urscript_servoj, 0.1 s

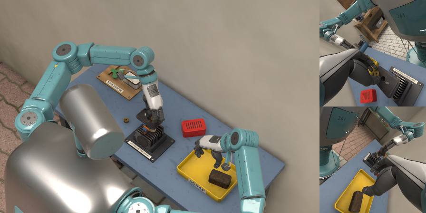R joints 117 66 -90 110 127 -74 -47, 438 -227 183, 0 0 -100, -1 100 0, 53, tips 15 13 125, 21 81 125, 4 80 126. L joints 106 30 -78 96 120 -76 -43, 454 34 179, 0 0 -100, 35 94 0, 26, tips 15 -26 124, 21 -67 125, 4 -68 126. Torso joints 209. Base. Camera -411 -739 1680, 48 41 -78, 66 -75 1
servoj([2.0419, 1.1576, -1.5706, 1.9252, 2.2126, -1.2920, -0.8171]) # right
rq_move(114) # right
set_thumb([0.015, 0.013, 0.125]) # right
set_index([0.021, 0.081, 0.125]) # right
set_middle([0.004, 0.080, 0.126]) # right
servoj([1.8475, 0.5151, -1.3600, 1.6727, 2.0867, -1.3274, -0.7551]) # left
rq_move(186) # left
set_thumb([0.015, -0.026, 0.124]) # left
set_index([0.021, -0.067, 0.125]) # left
set_middle([0.004, -0.068, 0.126]) # left
set_torso([0.209])
set_base([0.000, 0.000, 0.0000])

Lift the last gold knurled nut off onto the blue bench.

servoj([2.0401, 1.1585, -1.5713, 1.9253, 2.2126, -1.2909, -0.8189]) # right
set_thumb([0.015, 0.012, 0.125]) # right
set_middle([0.004, 0.081, 0.126]) # right
servoj([1.8352, 0.3397, -1.3425, 1.4171, 2.2026, -1.6415, -1.2497]) # left
set_middle([0.004, -0.068, 0.125]) # left
